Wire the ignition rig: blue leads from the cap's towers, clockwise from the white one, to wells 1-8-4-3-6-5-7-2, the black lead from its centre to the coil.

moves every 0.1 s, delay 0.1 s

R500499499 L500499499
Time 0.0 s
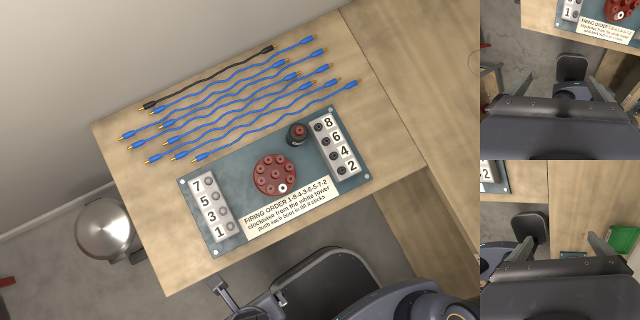C580 R646715293500600500584500555110e654657215 L500701213500600500584500555110e519657139

B504501499
B513504496
B526507492
B539510488
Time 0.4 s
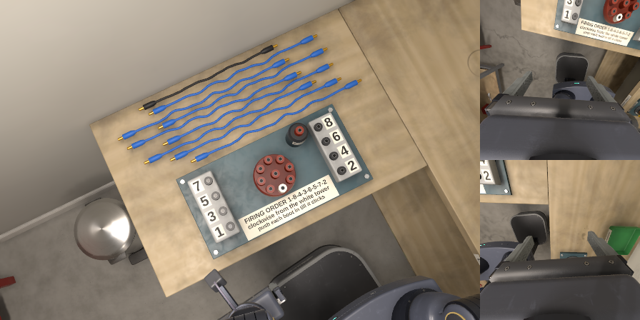C580 R645715295500600500584500554110e651657218 L497700218500600500584500554110e515657144

B549512485
B556514483
B561516482
B561516481
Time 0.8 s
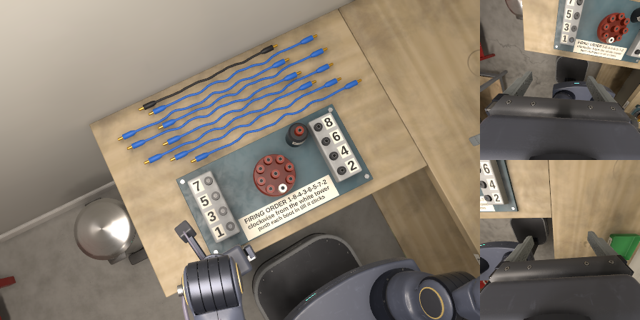C580 R635715308500600500586500550110e640657228 L484701236500600500587500550110e502657158

L500500498 B559515482
B555514483
B546512486
B536509489
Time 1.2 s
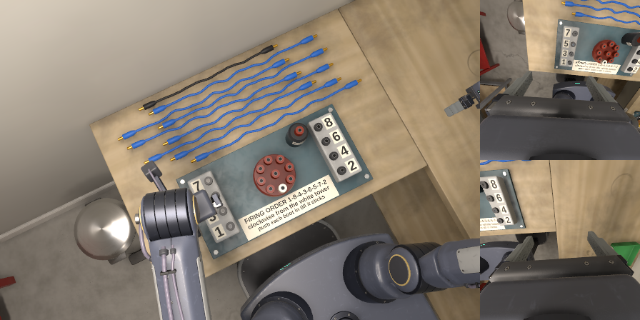C580 R623715325500600500589500545110e622657246 L468701261500600500589500545110e480657185

B523506493
hold
hold
hold
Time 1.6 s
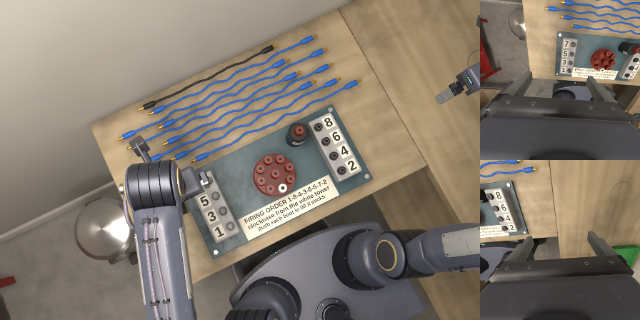C580 R620715328500600500590500544110e619657249 L465701267500600500590500544110e475657190

hold
hold
R499500500
hold
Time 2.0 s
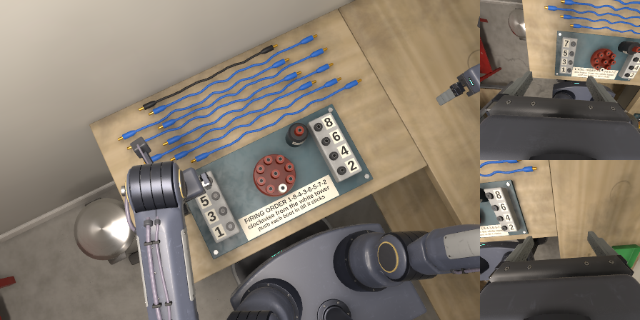C580 R621715328500600500590500544110e619657250 L465701267500600500590500544110e476657190

hold
R491504503499496499460 L496506503499504499460
R481510508497491498460 L491513509497509498460
R471516513495487497460 L485521514494513498460
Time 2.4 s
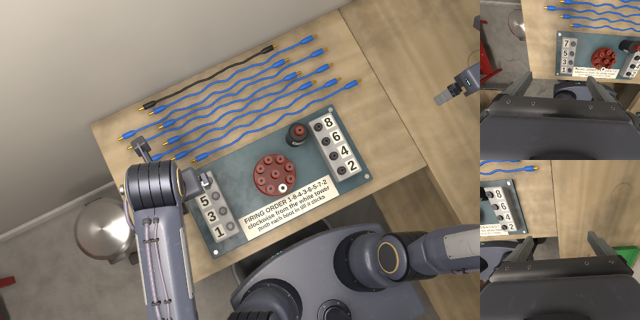C580 R618716329501600499588500548110e619658250 L465703268501600499592500540110e475657191

R466519515494484496500 L483524517493516498500
R464520515494483495460 L481526518493517498460
R463520515494482495460 L481527518493518499460
R463520515495482495460 L482526517493518500460
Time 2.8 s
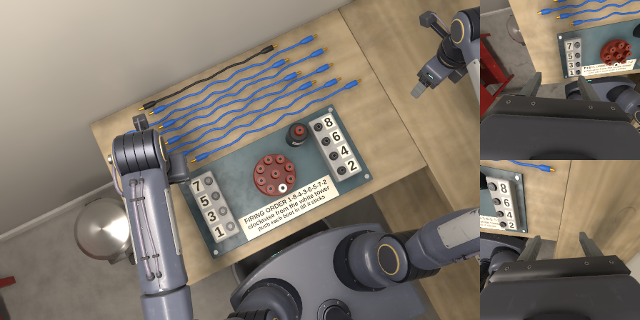C580 R602726336510599490572500569070e615661266 L456715277502599486599500514058e472660208

R463521516496482495460 L482526517493518500462
R463521516496482494460 L481527517493517500500
R462521515496482494460 L481528517493518500500
R462521516496482494469 L480528518493518501500
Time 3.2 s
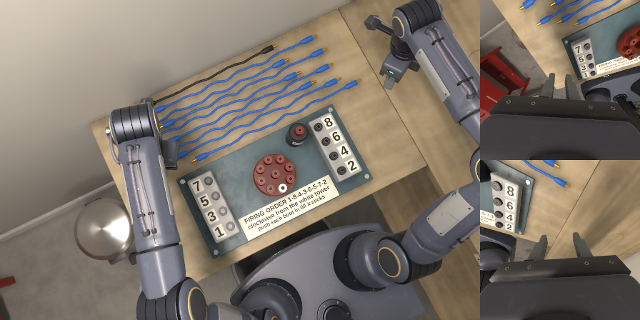C580 R588734343520597487554500584044e609665277 L449725283498597477600500491020e469664219

R463522516497482493500 L480528518493518502500
R463523516498482493500 L480529518494518503500
R463523515498482493500 L480529518494518503500
R462523516498482493500 L480528518493518503500
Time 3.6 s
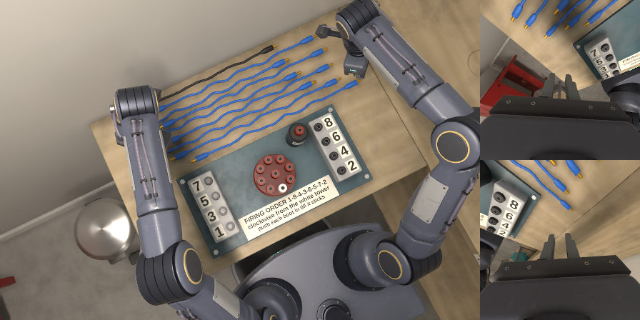C580 R572744350533594490529500596021e596672290 L440738292488594468594500465020e466673233

R462523516499482493500 L480528519494518504500
R462522516500482493500 L479529520494518505500
R462521516500482493500 L479527519494518505500
R463520517501482493500 L479525519494518505500
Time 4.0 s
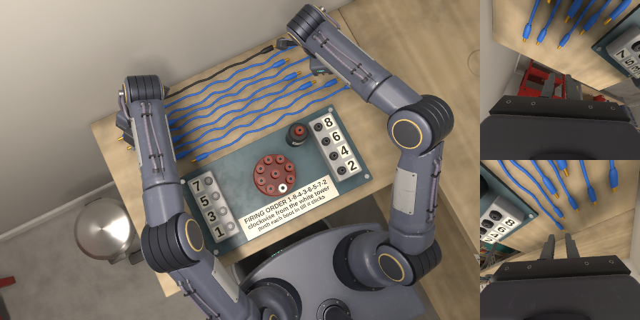C580 R555754357545589498503500600021e581682299 L431750300474590464581500441020e466683245

R463520517501482493500 L479524520495519505500
R463517517502482493500 L480522520496518506500
R463517516502482493500 L480521520496518506500
R465519516503482493500 L480523519496517506500
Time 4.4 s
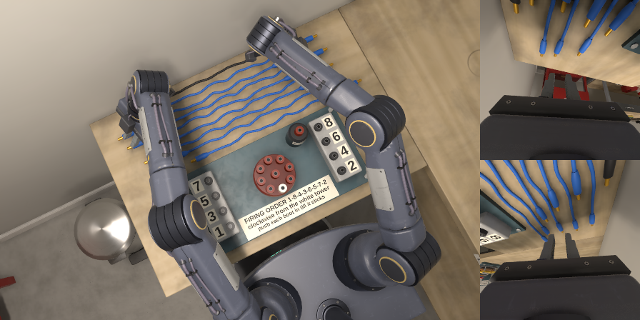C580 R537763366553583515473500596021e560698303 L421762311456583467559500420020e467696255

R468522515503483494500 L481525518497516506500
R477522510502488496500 L488525513498511505500
R487520505502494498500 L494522507499507503500
R496512502501498499500 L498513502
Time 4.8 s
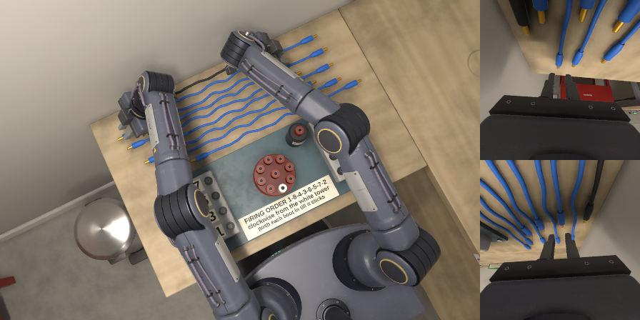C580 R526772371555579527457500590021e550709302 L415773317445579472545500411020e467703260

hold
hold
hold
hold
hold
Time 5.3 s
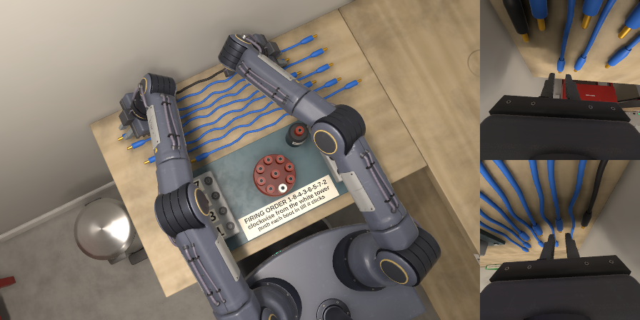C580 R526774371555579527456500590021e549710302 L415774317445579473544500410020e467704260

hold
R502499498 L501498498
hold
L502498498
R501499498
hold
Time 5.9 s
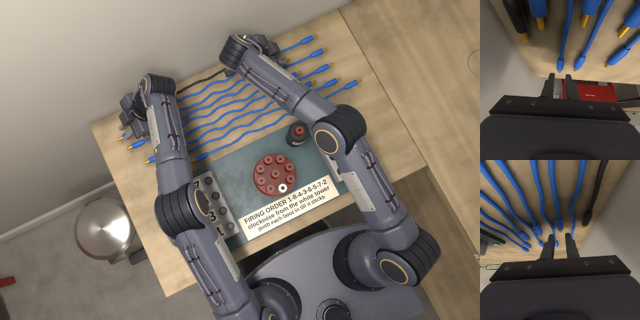C580 R526773371555579527456500590021e549709302 L415773316445579473544500410020e467703260

R501499499
R501502499 L500502499
R501507500500499500500 L499507500
R500511500 L499511500
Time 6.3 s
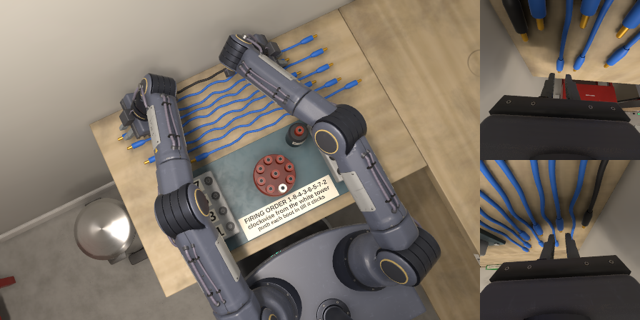C580 R526774371555579527456500590021e549710302 L415774317445579473544500410020e467704260

R500513500 L500513499
R500510500 L501510499
R500505502 L501505499
R499503502 L501502499
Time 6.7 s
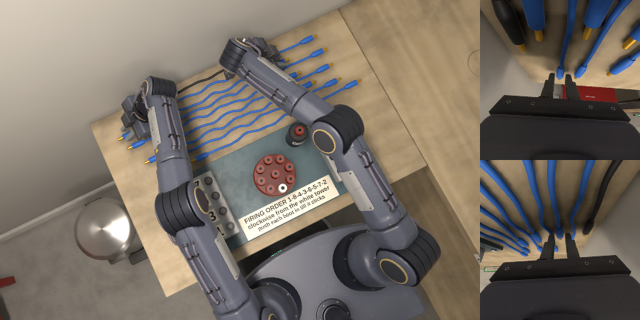C580 R526779372555579527455500589021e549712303 L415779317445579473544500410020e467706261

R500505501 L501505499
R500505500 L501506499
R501503499
hold
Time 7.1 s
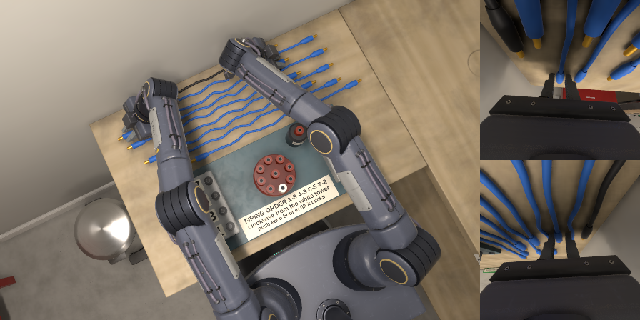C580 R525781373555579527455500589021e548715303 L415781317445579473544500410020e467707261

R501499499
R501499499500500500479 L500499499500500500480
hold
hold
hold
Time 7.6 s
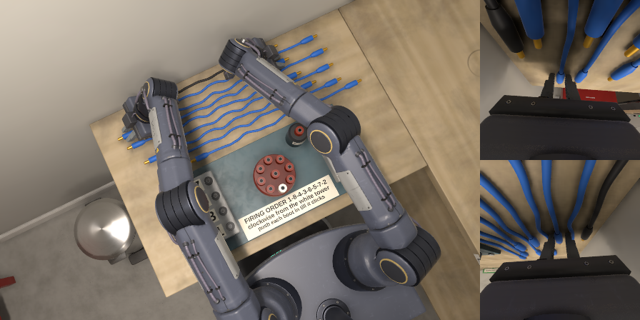C580 R526781372555579527455500589021e548715303 L415781317445579473544500410014e467707261

hold
hold
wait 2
R501490498499500504500 L502491498502500497500
R502480496497500508500 L503483495504500493500
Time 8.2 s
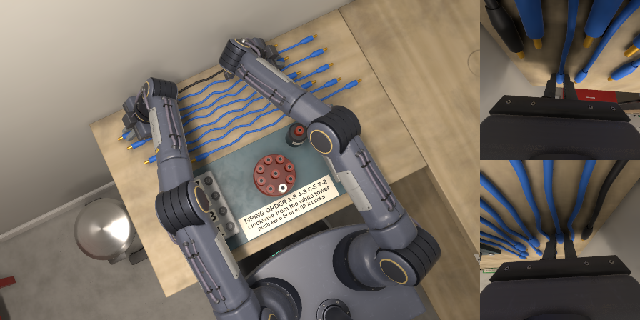C580 R525781372555579527455500589014e549713303 L415781317445579473544500410014e466706261

R505471490494500512500 L506478488506500488500
R507467482492500515500 L509479480507500485500
R509466475492500516500e544458499 L513483473508499484500
R510469468492500516500 L517488466508499484500
